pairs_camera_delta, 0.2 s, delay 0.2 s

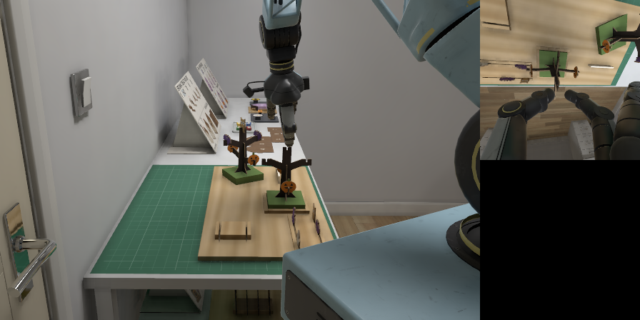R 127 -68 1187, 13 87 48, -5 -48 88, 18, tips 0 -22 176, 30 122 160, 0 19 178, -30 123 159. Camera 538, 0 -95 -32

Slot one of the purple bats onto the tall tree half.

position x=+2 y=-13 z=-29 rotation rx=+0.5 ry=-16.9 rz=-10.0 grip=-1 index index_x=+0 index_y=+4 index_z=-4 middle middle_x=+0 middle_y=+1 middle_z=+0 ring ring_x=+0 ring_y=+1 ring_z=-2
